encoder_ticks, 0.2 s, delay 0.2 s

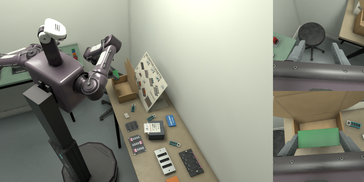R joints 109 -14 -126 92 -78 -5 53, 484 -18 1093, 46 -37 -81, -64 -77 0, 90. L joints 106 124 -123 126 -31 1 -116, 409 400 1123, 72 -26 -64, -34 -94 1, 61. Torso joints 920. Base. Camera -409 -833 2236, 55 38 -75, 57 -82 0
3284,1894,610,3096,1166,1988,2646,90,3250,3464,644,3482,1692,2057,733,61,920,0,0,2048

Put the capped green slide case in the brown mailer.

3284,1895,610,3097,1166,1988,2646,78,3249,3464,644,3483,1692,2056,733,61,920,2,3,2078
